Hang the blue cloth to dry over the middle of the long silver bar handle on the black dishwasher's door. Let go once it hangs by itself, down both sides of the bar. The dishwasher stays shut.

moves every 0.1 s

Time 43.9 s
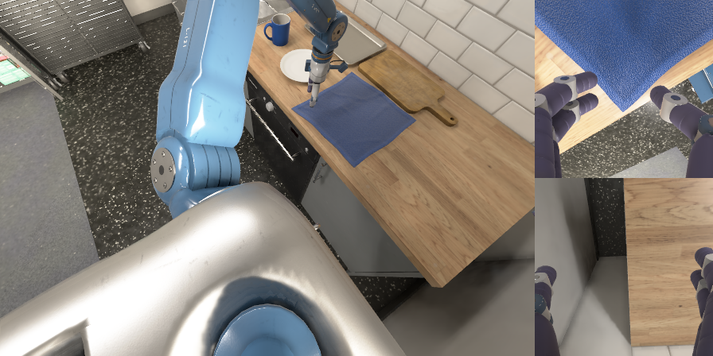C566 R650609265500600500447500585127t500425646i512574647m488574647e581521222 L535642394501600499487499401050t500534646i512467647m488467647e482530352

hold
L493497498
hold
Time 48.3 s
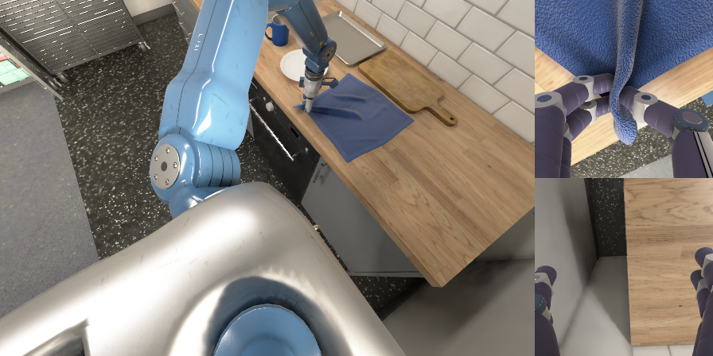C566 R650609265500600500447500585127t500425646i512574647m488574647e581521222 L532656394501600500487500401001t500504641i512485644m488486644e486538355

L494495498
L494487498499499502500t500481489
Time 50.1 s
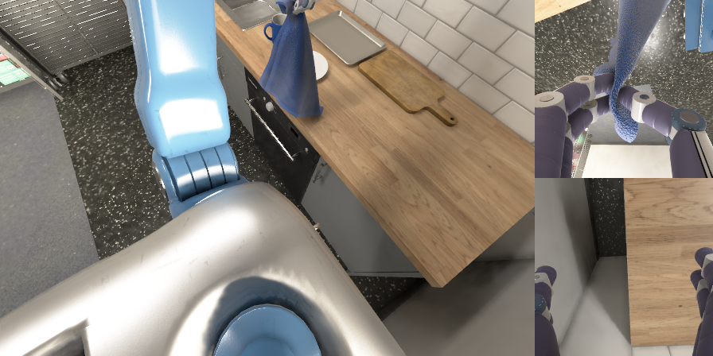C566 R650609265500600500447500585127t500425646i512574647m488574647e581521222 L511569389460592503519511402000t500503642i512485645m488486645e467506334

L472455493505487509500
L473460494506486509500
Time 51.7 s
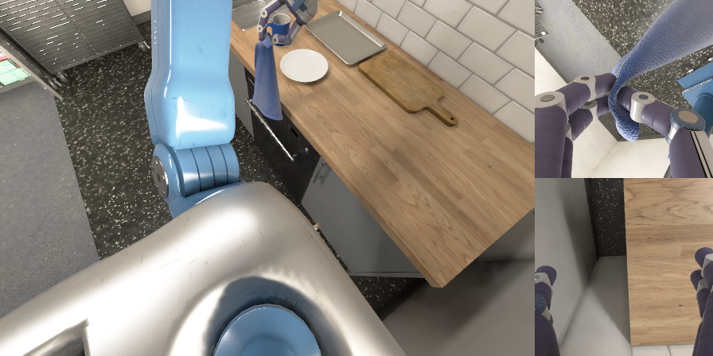C566 R650609265500600500447500585127t500425646i512574647m488574647e580521222 L497592394434575498571561464000t500502641i512486645m488486645e472516344

L497506498i500520491
L496500498
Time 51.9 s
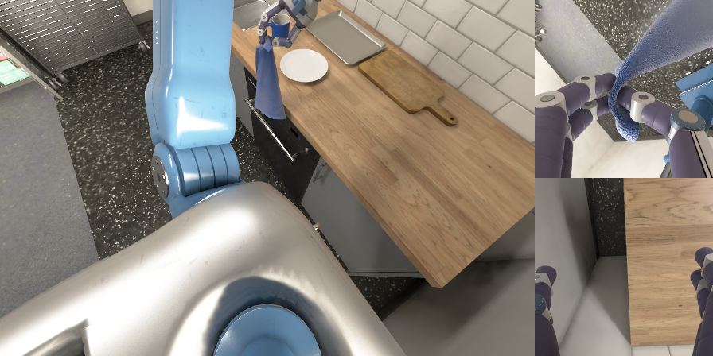C566 R650609265500600500447500585127t500425646i512574647m488574647e581521222 L497593394435576499571561465000t500502641i512486645m488486645e472517345

hold
hold
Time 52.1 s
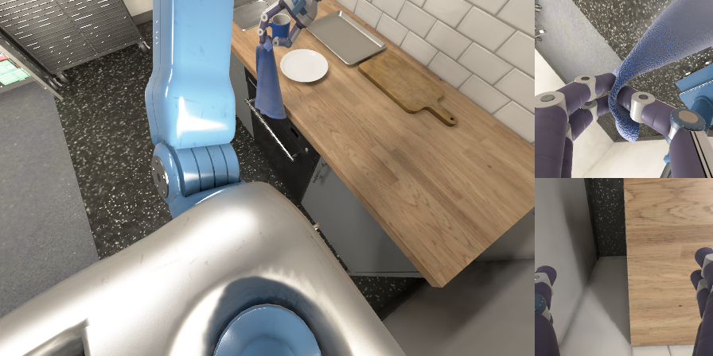C566 R650609265500600500447500585127t500425646i512574647m488574647e581521222 L497593395435576499571561465000t500502641i512486645m488486645e472517345

hold
hold
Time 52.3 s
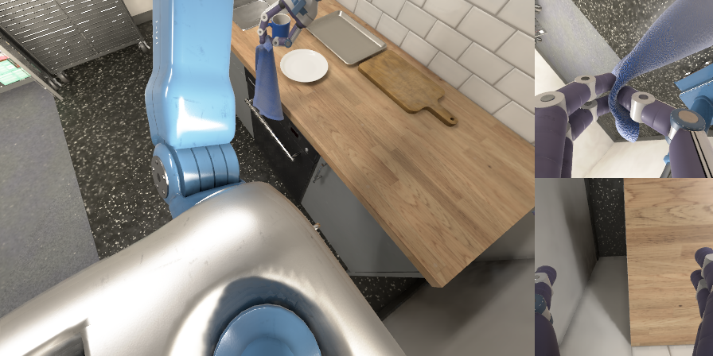C566 R650609265500600500447500585127t500425646i512574647m488574647e581521222 L497593394435576499571561465000t500502641i512486645m488486645e472517345

L499501500501499499500
L502505502501499497500
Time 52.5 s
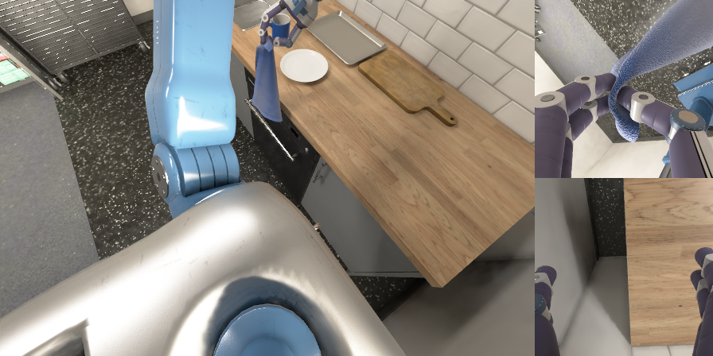C566 R650609265500600500447500585127t500425646i512574647m488574647e581521222 L498594395436577499572560466000t500502641i512486645m488486645e473517345

L507511505502499494500
L511516508503499491500
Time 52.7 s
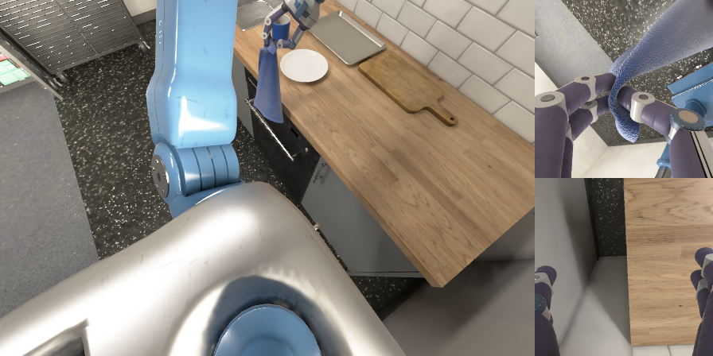C566 R650609265500600500447500585127t500425646i512574647m488574647e581521222 L500596396438579500574558466000t500502641i512486645m488486645e474518345

L515521511504499490500
L517524511505499488500
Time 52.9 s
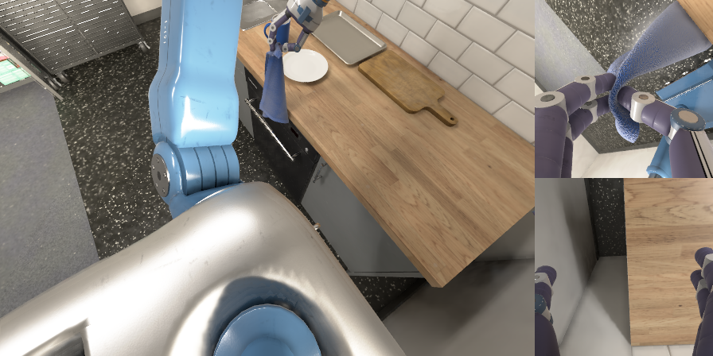C566 R650609265500600500447500585127t500425646i512574647m488574647e581521222 L504601399444583501579553468000t500502641i512486645m488486645e476519346

L515527510505500488500
L511528509504500488500
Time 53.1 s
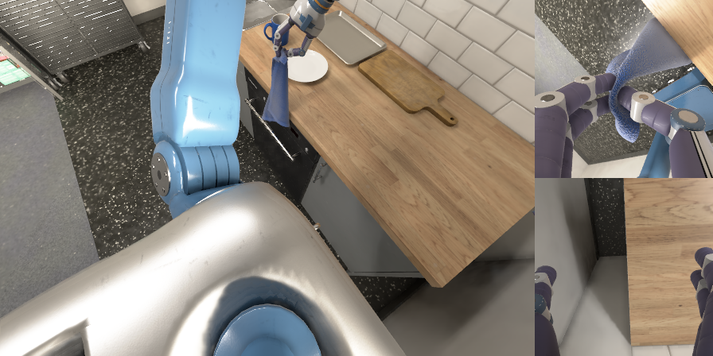C566 R650609265500600500447500585127t500425646i512574647m488574647e581521222 L509609402454589505584546470000t500502641i512486645m488486645e477521347

L506530506503499489500
L502531504502499489500
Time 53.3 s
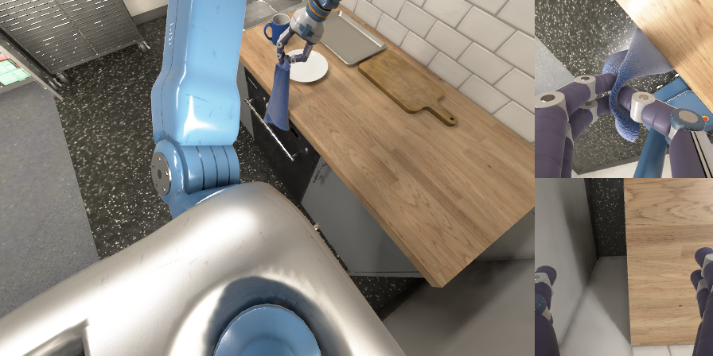C566 R650609265500600500447500585127t500425646i512574647m488574647e581521222 L512616404461592506587539471000t500502641i512486645m488486645e477523349

L498534501502500490500
L495534499502501491500
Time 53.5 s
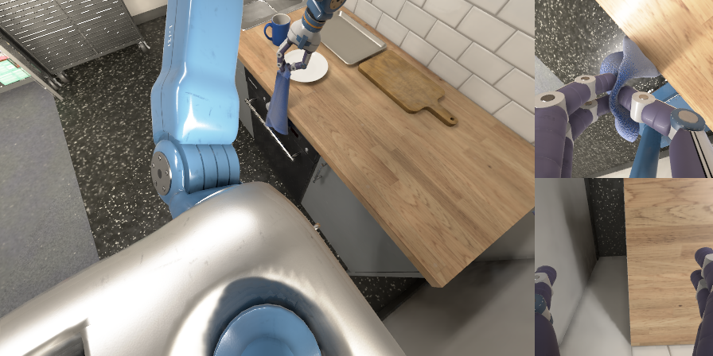C566 R650609265500600500447500585127t500425646i512574647m488574647e581521222 L513624404467594508590533471000t500502641i512486645m488487645e475525350

L493534497501501491500
L491532498501502491500
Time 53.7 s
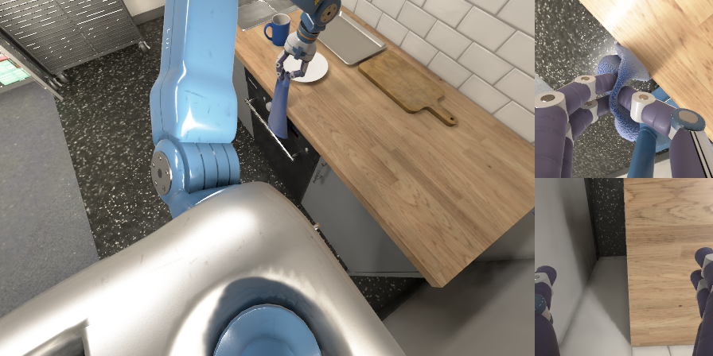C566 R650609265500600500447500585127t500425646i512574647m488574647e581521222 L512631404474596508591527470000t500502641i512486645m488487645e472528353

L488532500501503491500
L486530503501504491500
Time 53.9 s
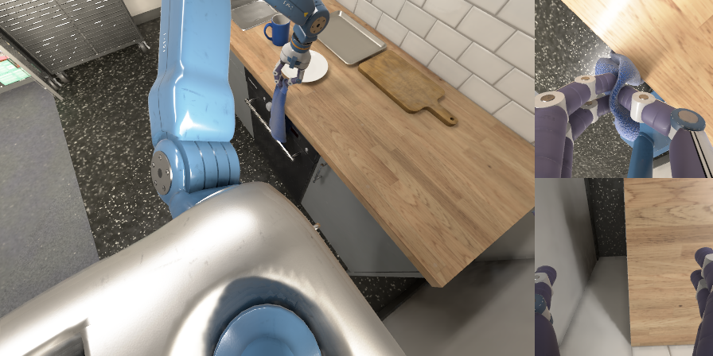C566 R650609265500600500447500585127t500425646i512574647m488574647e581521222 L511639405481598510592521468000t500502641i512486645m488487645e468532355

L481528507501506492500
L476526510501508493500
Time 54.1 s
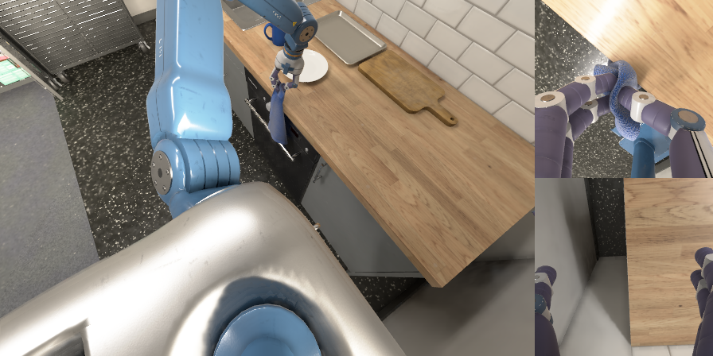C566 R650609265500600500447500585127t500425646i512574647m488574647e581521222 L508645407487599511591516463000t500502641i512486645m488487645e463536357

L471524511501508494500
L468521511501508495500i500520491
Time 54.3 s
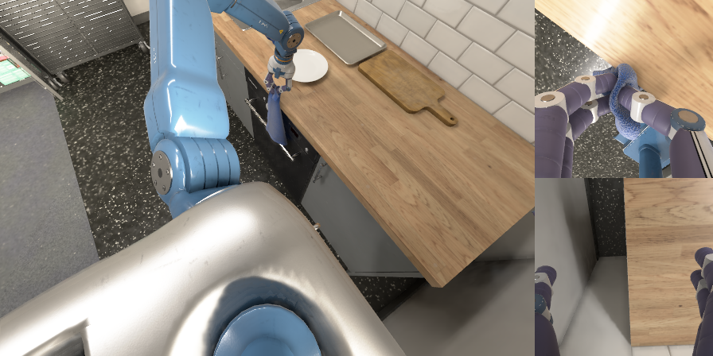C566 R650609265500600500447500585127t500425646i512574647m488574647e581521222 L504651410492599512590512457000t500502641i512486645m488487645e456542359

L467521510502508496500
L468521509502507497500
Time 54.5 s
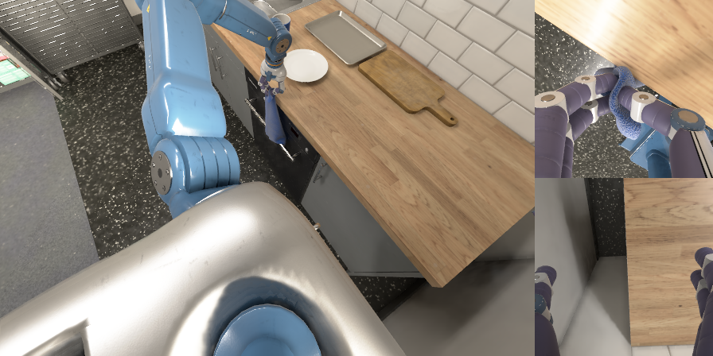C566 R650609265500600500447500585127t500425646i512574647m488574647e581521222 L498657413496599514587510452000t500502641i512486645m488487645e450548359

L470523507502507497500
L472525507503506496500
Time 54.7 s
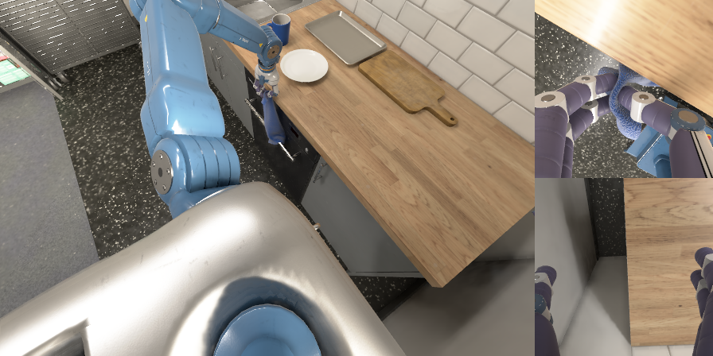C566 R650609265500600500447500585127t500425646i512574647m488574647e581521222 L494663416500599516585508448000t500502642i512486645m488487645e446552360

L475527507504504495500
L477527506505502495500
